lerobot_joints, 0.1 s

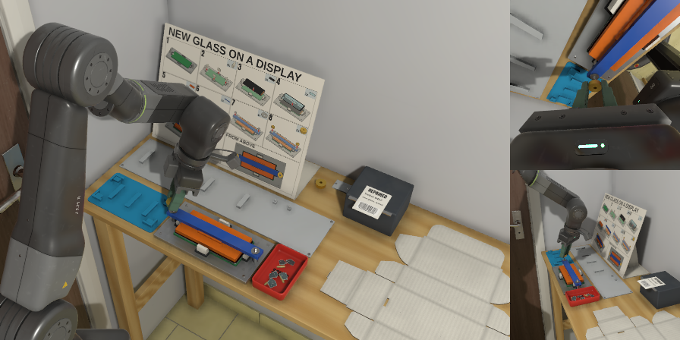R joints 29 36 89 17 69 -136, 428 -202 70, -6 35 -94, -99 -16 0, 23. Torso joints 441. Camera -493 -339 1051, 72 -3 -69, -2 -100 2
{"j1.pos": 28.7, "j2.pos": 36.2, "j3.pos": 89.1, "j4.pos": 17.4, "j5.pos": 68.6, "j6.pos": -136.5, "grip.pos": 21, "t1.pos": 440.8}

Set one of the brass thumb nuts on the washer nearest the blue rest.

{"j1.pos": 28.8, "j2.pos": 36.9, "j3.pos": 89.4, "j4.pos": 17.5, "j5.pos": 67.6, "j6.pos": -136.8, "grip.pos": 0, "t1.pos": 440.8}
